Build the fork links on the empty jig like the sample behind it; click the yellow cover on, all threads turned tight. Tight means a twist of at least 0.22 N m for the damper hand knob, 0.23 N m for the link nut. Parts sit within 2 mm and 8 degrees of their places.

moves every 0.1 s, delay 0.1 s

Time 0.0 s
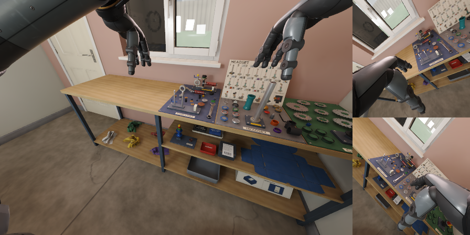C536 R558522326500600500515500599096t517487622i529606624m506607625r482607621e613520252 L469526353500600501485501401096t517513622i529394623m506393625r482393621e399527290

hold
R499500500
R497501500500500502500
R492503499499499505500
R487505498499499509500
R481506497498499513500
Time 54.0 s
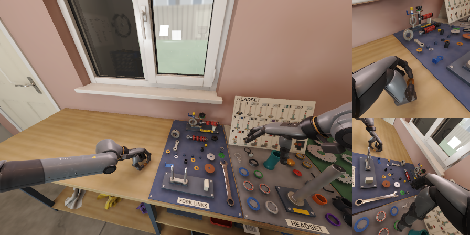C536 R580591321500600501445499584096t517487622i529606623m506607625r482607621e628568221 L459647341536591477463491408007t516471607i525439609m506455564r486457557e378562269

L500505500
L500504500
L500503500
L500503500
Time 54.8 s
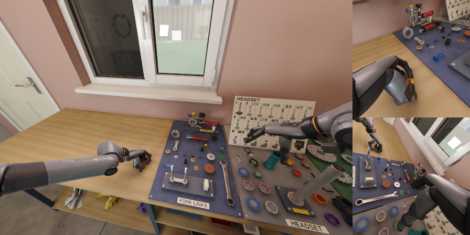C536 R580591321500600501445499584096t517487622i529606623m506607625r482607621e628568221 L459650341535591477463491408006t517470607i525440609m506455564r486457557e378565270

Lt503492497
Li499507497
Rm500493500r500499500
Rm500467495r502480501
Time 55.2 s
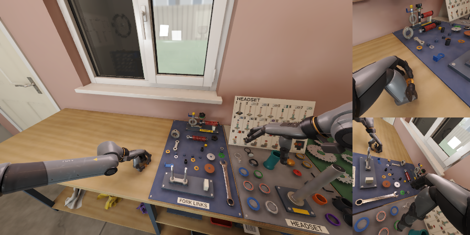C536 R580591321500600501445499584096t517487622i529606623m506607625r482607621e628568221 L459649341535591477463491408006t518470607i525440609m506455564r486457557e378565270

Ri500499500m500444474r504448488
Rm500447458r505437459
Rm500469460r503455448
Rm500490476r501483458
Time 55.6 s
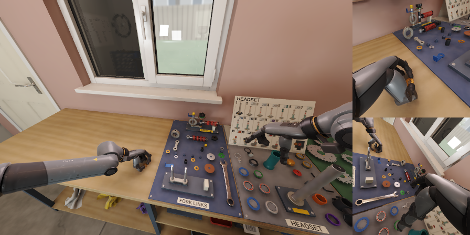C536 R580591321500600501445499584073t517487622i529605624m506548594r487547598e628568221 L459649341535591477463491408006t518470607i525440609m506455564r486457557e378565270

Rm500497491
Rm500499494r500500494
Rm500500496r500500498 Lt501494498i500505498
Lt500498499i500502499
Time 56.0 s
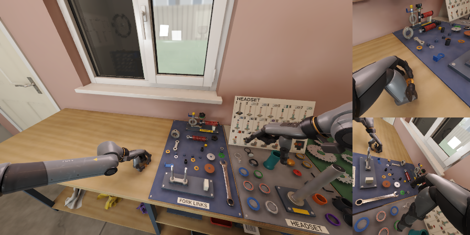C536 R580591321500600501445499584071t517487622i529605623m506543577r487540568e628568221 L459649341535591477463491408006t518470607i525440609m506455564r486457557e378565270

Lt500501500i500499500
Lt500502500i500498500
Lt500503500i500497500
Lt500503500i500496500
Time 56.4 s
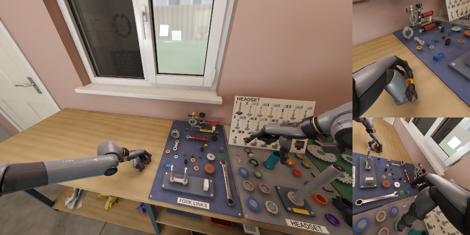C536 R580591321500600501445499584071t517487622i529605623m506544575r487540567e628568221 L459650341535591477463491408008t518472607i525439609m506455564r486457557e378565270

Lt500504500i500495501
Lt500502500i500495501
R499500501t500503501i499492502 L500499500i500495501
R491500504t500508502i499487502 L500489500500501501500
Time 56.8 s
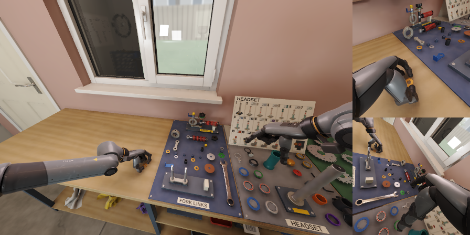C536 R580591321500600501445499584070t517487622i529604624m506544575r487540567e628568221 L459649341535591477463491408013t518475607i526434609m506455564r486457557e378565270

R481501508t500511502i499484499 L499476501501502502500
R469507512499502501500t500510501i499488496 L497462501503507504500m500501505r500502504
R460514516498504502500t500510498i499490490 L495453500505512507500i500501500m500502507r500503506
R455519517497506503500t500510493i499489485 L495451501507514509500m500501508r500502507
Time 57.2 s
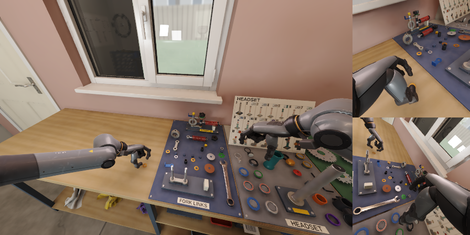C536 R568594325499600498448501585048t517500624i527585621m506544575r487540567e629562230 L458635341528594478455492411014t518474607i526432609m506456567r487459560e378554268

R452521517497507505500t500511488i499490488 L495453501509515509500m500500506r500501506
R450522516497508505500t500512485i499491493 L495455501509516508500m500499504r500500504
R449522515497509505500t500511489i500497498 L494456500509516508500t499500501m500499503
R449522514497509505500t500504499 L494455500510516507500m500500502r500500501
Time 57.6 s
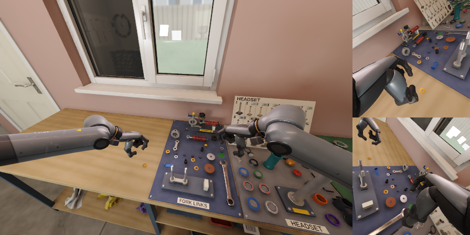C536 R550602331493600494456502590029t517513611i526574609m506544575r487540567e626571245 L455618342513598486439496421013t518475607i526433609m506456573r487460566e378545264

R450523512497510506500t500505501i499492498m500500498r500500498 L493454500510515507500r500500501
R449523511497510506500t500502499i500498500m500500499r500500499 L493453500509513506500
R450523510497511507500t500501497m500500501r500499500 L493456500507511504500
R449523509497511507500m500500501r500500501 L494465501504507502500
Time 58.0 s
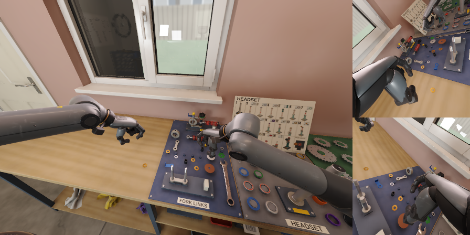C536 R529611337484598490469504595021t517519609i526570608m506544574r487540566e616584262 L452598342501600498424500435013t517475608i526433609m506456575r487460567e380535258

R449524508497511507500t500502499i500500501 L494476500
R450524507497510507500t500509498i499492498m500500498r500501499 L496489500
R450524505498510507500t500502500i500500501m500499500r500500501
R450524504498510507500i500502500m500500501r500500501 L500500500500500500500
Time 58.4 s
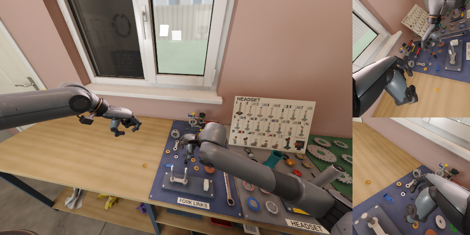C536 R507621340472595489484507598016t517523607i526567608m506544574r487541566e602596273 L450590342500600500421500438013t517475608i526433609m506456575r487460567e381532254

R450524503498510506500t500497501m500500501r500500501
R450524502499509506500e461518511 L500500500
R450524501499508506500e461516509
R450524500499507505500e460516506
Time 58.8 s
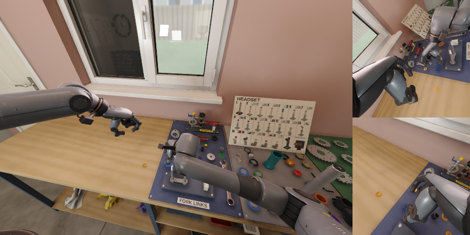C536 R486632342463592491497509600020t517521608i526572609m506544575r487540567e585605279 L450590342500600501421500438013t517475608i526433609m506456575r487460567e381532254

R451524499500506504500e459514504
R454523498500504503500e461510502
R460521498500502502500e466506501
R471519499e475504500
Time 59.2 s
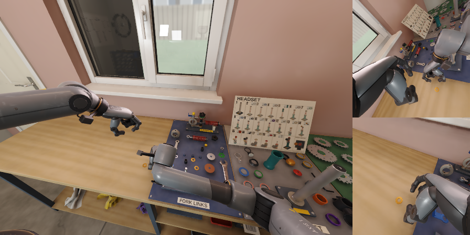C536 R465641341458590492504510599020t517521608i526572609m506544575r487541567e568610281 L450589342500600501421501438013t517475608i526433609m506456575r487460567e381532254

R481515499e484504499
R492509499e493502499
hold
hold
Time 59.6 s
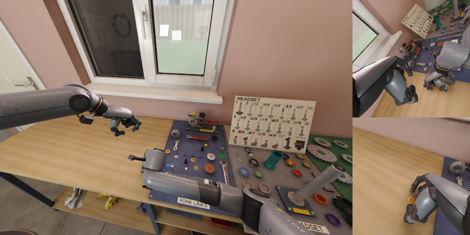C536 R458647341457590493504510599020t517521608i526572609m506544575r487541567e560611281 L450589342500600501421501438013t517475608i526433609m506456575r487460567e381532254

R500500500
R500500500
R501502502500501501500
R502503503
R502504503
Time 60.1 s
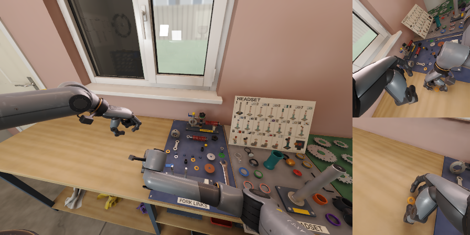C536 R458647342456590493505510599020t517521608i526572609m506544575r487541567e560612281 L450589342500600501421501438013t517475608i526433609m506456575r487460567e381532254

R501505501
R500506500
R500505500
R500505500
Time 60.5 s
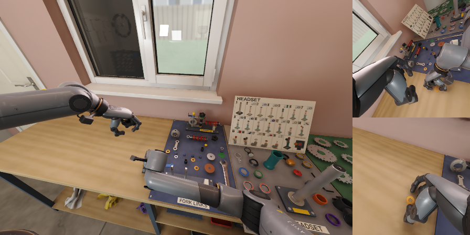C536 R458649342456590493505510599020t517521608i526572609m506544575r487541567e560612280 L450589342500600501421501438013t517475608i526433609m506456575r487460567e381532254

R500499500
hold
R500500500i500500501
hold
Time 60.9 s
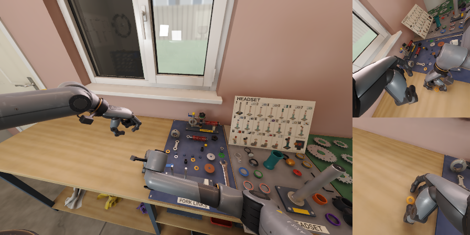C536 R458649342456590493505510599020t517521608i526572609m506544575r487541567e560612280 L450589342500600501421501438013t517475608i526433609m506456575r487460567e381532254

hold
hold
R500499498501500500500
R499499497
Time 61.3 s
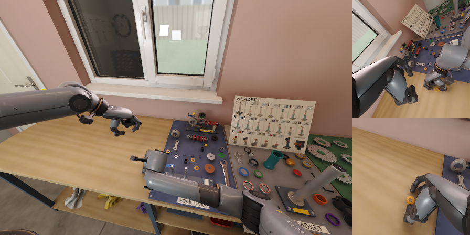C536 R458649342456590493505510599020t517521608i526572609m506544575r487541567e560612280 L450589342500600501421501438013t517475608i526433609m506456575r487460567e381532254

R499500497
R500502498
hold
hold
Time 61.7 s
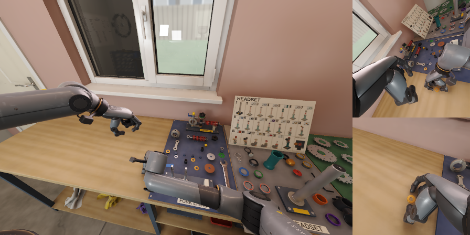C536 R458649341456590494505509599020t517521608i526572609m506544575r487541567e560613280 L450589342500600501421501438013t517475608i526433609m506456575r487460567e381532254

Rt500503500i500497500
Rt500505500i500495500
R500501500
Ri500495500
Rt500502500i500495500
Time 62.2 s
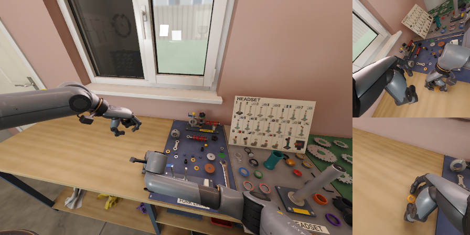C536 R458649341456590494505509599014t518525608i526567609m506544575r487541567e560613280 L450589342500600501421501438013t517475608i526433609m506456575r487460567e381532254

Ri500495500
Rt500502500i500495500
Rt500503500i500495500
Rt499504500i499495500
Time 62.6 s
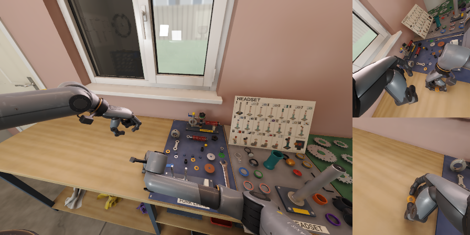C536 R458649341456590494505509599010t518526607i525562609m506544575r487541567e560613280 L450589342500600501421501438013t517475608i526433609m506456575r487460567e381532254

Rt500501500i500499500
Rt500503499i500497498m500500498r500500498
Rt501506497i500494496m500500497r500500497
hold
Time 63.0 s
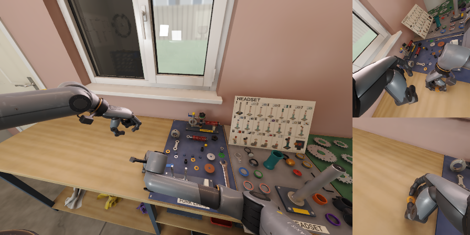C536 R458649341456590494505509599009t518527608i525561610m506544575r487541567e560613280 L450589342500600501421501438013t517475608i526433609m506456575r487460567e381532254

Rt500507498i499491496m500500497r500500497
Rm500500497r500500497
Rm500500497r500500497
Rm500500497r500500497
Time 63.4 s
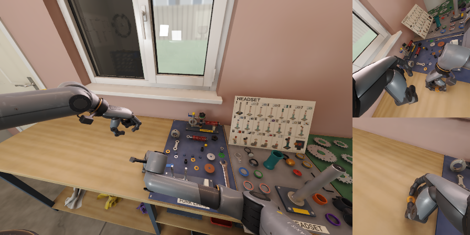C536 R458649341456590494505509599008t517528608i525561610m506544570r487541562e560613280 L450589342500600501421501438013t517475608i526433609m506456575r487460567e381532254

R501500500
R502491501500498500500t501507497m500500497r500500497
R506480501500495501500
R515469501500490501500t502505497i500494496m500500497r500501497
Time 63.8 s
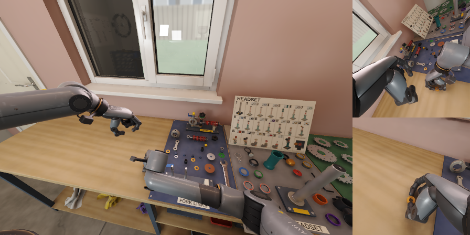C536 R460645341456589492502509600008t517528608i525561610m506544567r487541559e562612281 L450589342500600500421501438013t517475608i526433609m506456575r487460567e381532254

R524465501500485500500t502503498i500495497m500501498
R529466501501482500500r500501500e535480509
R530471499500481500500t501504498i500494497e536478507
R529474497500481500500t500505498r500501500
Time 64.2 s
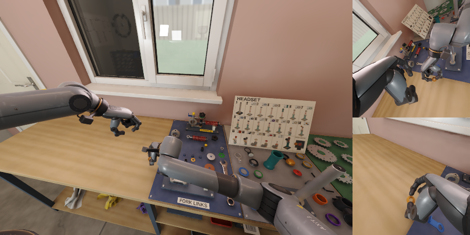C536 R471632341459590483478508597009t518527608i525561610m506545565r487542558e576604284 L450589342500600501421501438013t517475608i526433609m506456575r487460567e381532254

R529475495500481500500t500506497i499493496m500500499
R532476492500480500500t501507497i500492496r500501499
R534476488500481500500
R537475483500484500500
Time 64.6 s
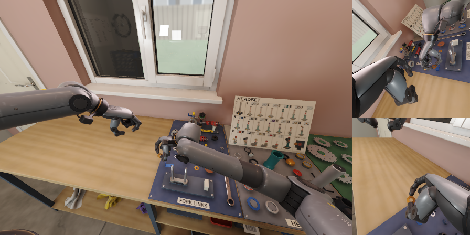C536 R484621337465590473451508587009t517528608i525561610m506545564r486543557e590596283 L450589342500600501421501438013t517475608i526433609m506456575r487460567e381532254

R540475478500487500500
R541478474
R539482470
R534490470
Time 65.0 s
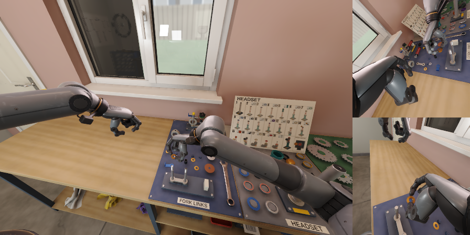C536 R499612328469590470442507581009t517528608i525561610m506545564r486543557e601592276 L450589342500600500421501438013t517475608i526433609m506456575r487460567e381532254

R528498474
R519506482
R510510490
R503508496499499500500t502506497r500500499
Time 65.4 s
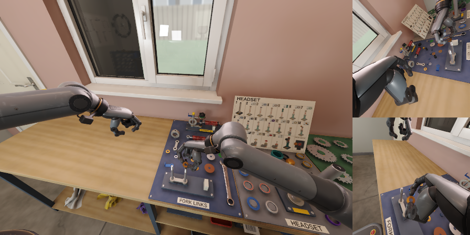C536 R510613318469590469442507581009t517528608i525561610m506545564r486543557e613590263 L450589342500600501421501438013t517475608i526433609m506456575r487460567e381532254

Rt502504498i500494497
Rt502503498i500495497m500500501r500500501
Rt501503498m500500502r500499502
R500500500499500499500
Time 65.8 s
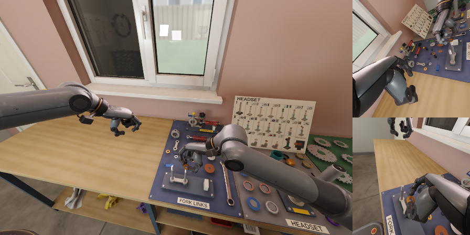C536 R510614317469590469441508580009t518527608i525561610m506545564r486543557e613591263 L450589342500600501421501438013t517475608i526433609m506456575r487460567e381532254

R499501499498500498500m500500502r500499502
R498502498497500498500
R499503498497500498500
R500504499
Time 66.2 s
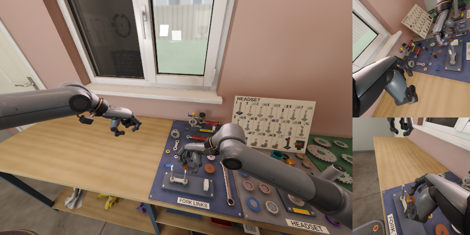C536 R510614317471589466441512580009t518527608i525561609m506545566r487542559e612590264 L450589342500600501421501438013t517475608i526433609m506456575r487460567e381532254

R500504499
R500503500
R500502500
hold
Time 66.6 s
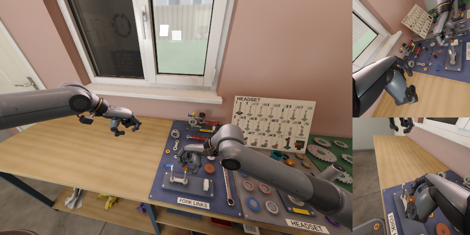C536 R510616317472589465441513580009t518527608i525561609m506545566r487542559e612591265 L450589342500600501421501438013t517475608i526433609m506456575r487460567e381532254

hold
hold
R500507500
R500515499
R500519499
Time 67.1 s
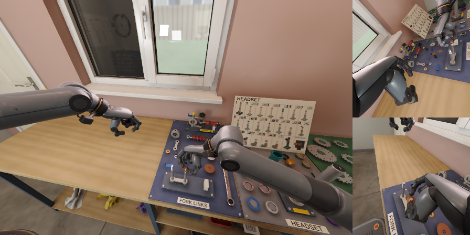C536 R510618316472589465441513580009t518528608i525561609m506545566r487542559e612591264 L450589342500600501421501438013t517475608i526433609m506456575r487460567e381532254

R500520500
R500520499
R500520499501500500500
R500519499
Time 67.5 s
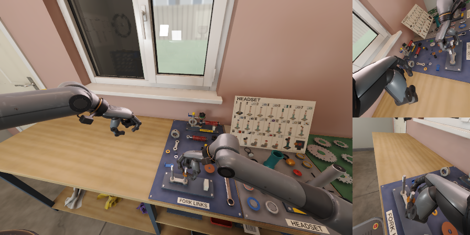C536 R510628316472589465441512580009t518528608i525561609m506545566r487542559e611595261 L450589342500600501421501438013t517475608i526433609m506456575r487460567e381532254

R501520499
R500520499
R500519499t501504498i500494497m500500499r500500499
R500518499t501505498i500493497r500501498
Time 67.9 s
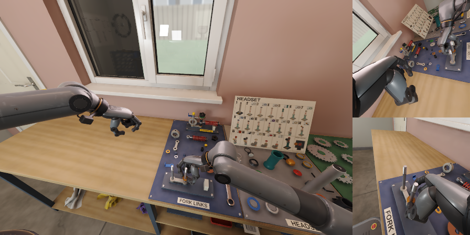C536 R510635316472590466441512580009t518528608i525562609m506545566r487542559e611598259 L450589342500600501421501438013t517475608i526433609m506456575r487460567e381532254

R500516499i499492497m500500498
R500510499i500493497m500500498
Ri499492496r500500499
Rt501506497
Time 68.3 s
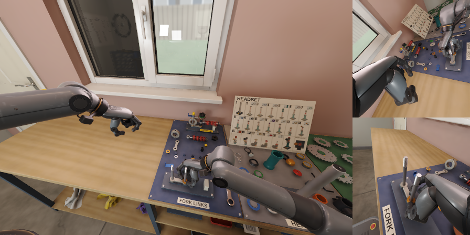C536 R510640316471589466441512580009t518528608i525561609m506545564r486543557e610600258 L450589342500600501421501438013t517475608i526433609m506456575r487460567e381532254

Rt501507497i499491496
R500500500
Rt502507497
hold
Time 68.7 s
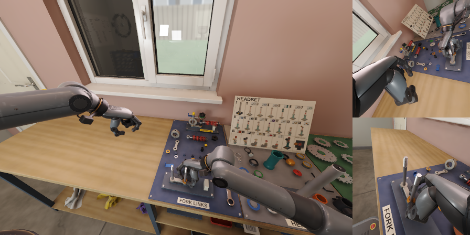C536 R510640316471589466441512580009t517528608i525561609m506545564r486542557e610600258 L450589342500600501421501438013t517475608i526433609m506456575r487460567e381532254

hold
hold
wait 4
Rt501503499i500496498
Rt500499500i500501500
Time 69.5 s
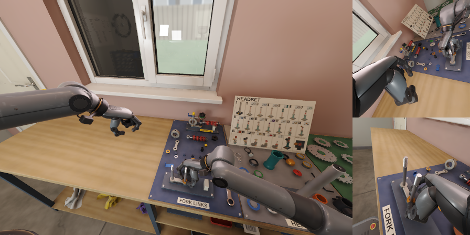C536 R510640317471590466441512580009t517528608i525561610m506545564r486542557e610600258 L450589342500600501421501438013t517475608i526433609m506456575r487460567e381532254

hold
Rt500498500i500502500
Rt500497500i500503500
Rt500496500i500504500
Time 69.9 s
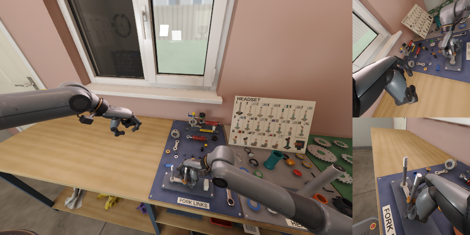C536 R510640316472590466441512580010t517526608i525562609m506545564r486542557e610600258 L450589342500600501421501438013t517475608i526433609m506456575r487460567e381532254

Rt500499500i500505500m500500501r500500501
Rt500501500m500499505r500499505
R500493500i500502500m500498507
R500484500m500499507r500499505
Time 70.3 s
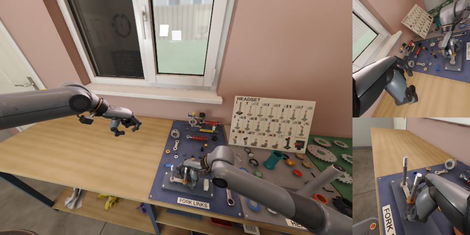C536 R510640316472589466441512580014t517525608i526567609m506544567r487542559e610600258 L450589342500600501421501438013t517475608i526433609m506456575r487460567e381532254

R501476500m500500506r500499505
R500472499m500501504r500499505
R500470500
R500470500
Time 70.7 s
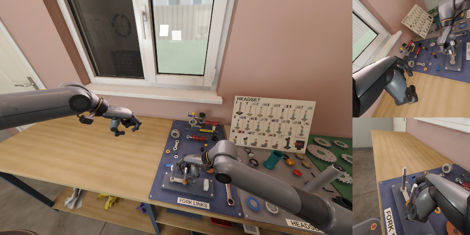C536 R510631316471590466441512580013t517525608i526567609m506543573r487540565e611597260 L450589342500600501421501438013t517475608i526433609m506456575r487460567e381532254

R500470501m500500501
R499470501
R497471505500501500500
R495471511501502500500
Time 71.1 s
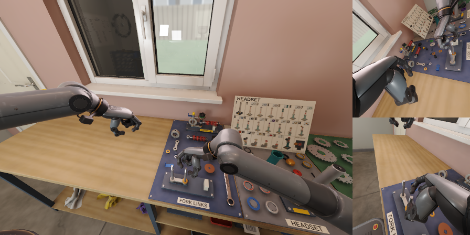C536 R510618317472590466441512580013t517525608i526567609m506544575r487540566e612592263 L450589342500600501421501438013t517475608i526433609m506456575r487460567e381532254

R491478520501502499500
R486491528501503499500
R482506535502503499500
R480519540503504498500
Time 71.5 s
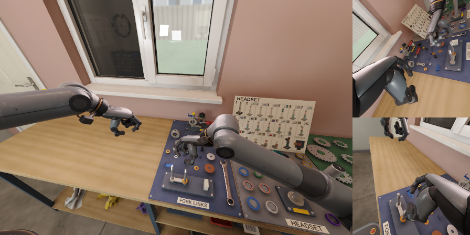C536 R505610326471590468445511583013t517525608i526567609m506544575r487540566e604590275 L450589342500600501421501438013t517475608i526433609m506456575r487460567e381532254

R480528541503505498500
R481533540504505498500
R482536538504505498500
R482539536504505498500
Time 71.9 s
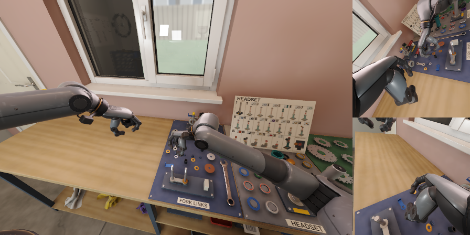C536 R498620342472592473450510586013t517525608i526567609m506544575r487540566e595592281 L450589342500600501421500438013t517475608i526433609m506456575r487460567e381532254

R484539533503504499500
R486537529503503499500
R489532522
R493525513
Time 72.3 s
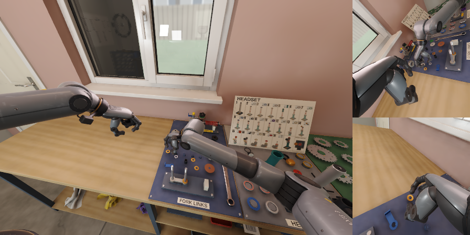C536 R490637358473594478455508589013t517525608i526567609m506544575r487540566e581597287 L450589342500600501421500438013t517475608i526433609m506456575r487460567e381532254

R497516507
hold
hold
hold
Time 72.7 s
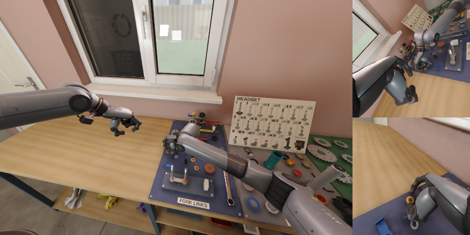C536 R488643361473594479455507589013t517525608i526567609m506544575r487540566e579598287 L450589342500600501421501438013t517475608i526433609m506456575r487460567e381532254

R501503499
R501505499
R500505500
hold
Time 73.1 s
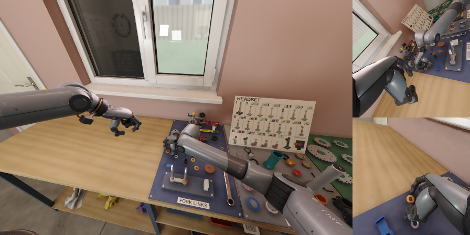C536 R489644361473594479455507589013t517525608i526567609m506544575r487540566e579599286 L450589342500600501421501438013t517475608i526433609m506456575r487460567e381532254

R500501500
Rt500503500i500497500
Rt500505500i500495500
Ri500495500
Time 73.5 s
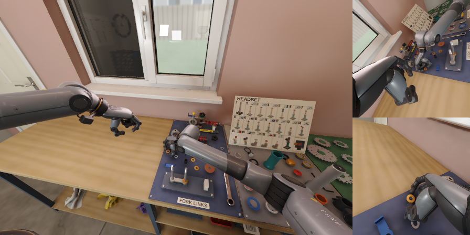C536 R489645361473594479455507589013t517526608i526567609m506544575r487540566e579599286 L450589342500600501421501438013t517475608i526433609m506456575r487460567e381532254

Rt500503499i500494499
Rt500499499i500498499
Rt501501498i500497498m500500498r500500499
Rt501502498i500497498m500500497r500500497
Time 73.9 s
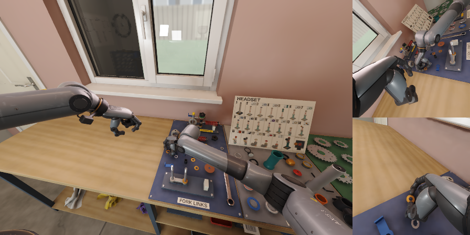C536 R489645361473594479455507589008t517528608i525562609m506544575r487540566e579599286 L450589342500600501421501438013t517475608i526433609m506456575r487460567e381532254

Rt501505499i500495498
Rt500506499m500500497r500500497
Rt500506498i499494497m500500497r500500497
Rt501507498i500493497m500500497
